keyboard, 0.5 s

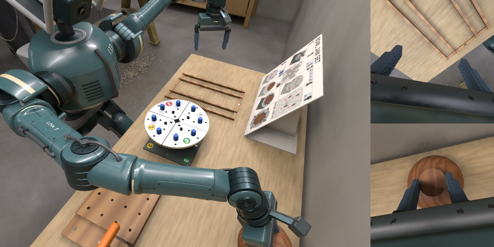R 231 535 120, 51 83 -23, -39 -1 -92, 48. L 122 414 796, 1 100 1, -99 1 -15, 106. Base. Camera 617, 4 75 67, 100 -5 0

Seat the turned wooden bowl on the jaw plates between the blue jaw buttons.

R> a38 r56 w56 x10
